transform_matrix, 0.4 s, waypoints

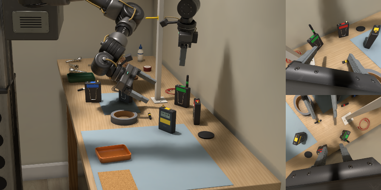R 581 -62 1000, -4 15 -99, 19 97 14, 40. L 462 -41 873, 87 -15 -47, -36 -85 -39, 100. Base. Camera 243 -1765 1463, 11 94 -33, 99 -10 2
right matrix: -0.982 0.186 -0.036 0.581 0.179 0.973 0.148 -0.062 0.063 0.139 -0.988 1.000; gripper: 0.040
left matrix: 0.340 -0.359 0.869 0.462 -0.512 -0.846 -0.150 -0.041 0.789 -0.394 -0.471 0.873; gripper: 0.100
base: 0.000 0.000 0.000

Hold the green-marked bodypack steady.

right matrix: -0.973 0.228 -0.017 0.614 0.227 0.973 0.051 -0.031 0.028 0.045 -0.999 0.982
left matrix: 0.439 0.358 0.824 0.537 0.046 -0.925 0.377 -0.034 0.897 -0.127 -0.423 0.854
